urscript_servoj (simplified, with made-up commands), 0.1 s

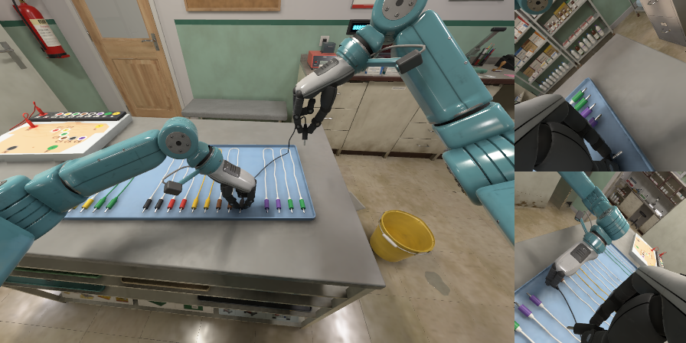R joints 99 25 -47 74 100 -99 -37, 560 -111 193, -1 2 -100, 0 100 2, 0, tips 16 36 124, 17 58 125, 7 45 63. L joints 85 35 -70 107 92 -69 -23, 471 42 19, 1 0 -100, 0 100 0, 0, tips 15 -35 124, 16 -57 125, 7 -44 68. Torso joints 191. Base. Head 0 43. Camera 202 0 389, 73 0 -68, 0 -100 0
right: servoj([1.7236, 0.4351, -0.8169, 1.2939, 1.7419, -1.7283, -0.6427])
right: rq_move(254)
right: set_thumb([0.016, 0.036, 0.124])
right: set_index([0.017, 0.058, 0.125])
right: set_middle([0.007, 0.045, 0.063])
left: servoj([1.4904, 0.6033, -1.2134, 1.8666, 1.6021, -1.2020, -0.3990])
left: rq_move(254)
left: set_thumb([0.015, -0.035, 0.124])
left: set_index([0.016, -0.057, 0.125])
left: set_middle([0.007, -0.044, 0.068])
set_torso([0.191])
set_base([0.000, 0.000, 0.0000])
set_head([0.0007, 0.7512])

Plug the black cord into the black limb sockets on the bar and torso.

right: set_thumb([0.019, 0.051, 0.119])
right: set_index([0.019, 0.044, 0.119])
left: servoj([1.4895, 0.6033, -1.2144, 1.8663, 1.6015, -1.2020, -0.3999])
left: rq_move(255)
left: set_thumb([0.016, -0.046, 0.121])
left: set_index([0.018, -0.046, 0.122])
left: set_middle([0.007, -0.044, 0.065])
set_head([0.0030, 0.7495])
